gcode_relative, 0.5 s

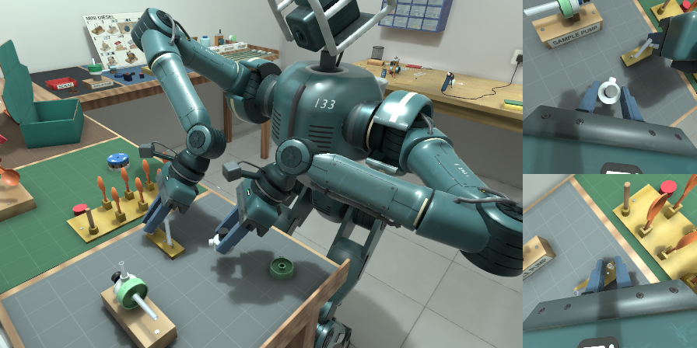R 491 -96 39, 56 -27 -79, -43 -90 0, 19. L 438 70 65, 46 -40 -79, -65 -76 1, 37. Base. Camera 755 437 489, -65 -57 -51, -67 74 3

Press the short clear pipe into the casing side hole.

T1 G91 G1 X0.2 Y-0.3 Z-0.6 A0.0 B0.0 C0.0 S0.0
T2 G91 G1 X0.0 Y0.0 Z0.0 A0.0 B0.0 C0.0 S0.0
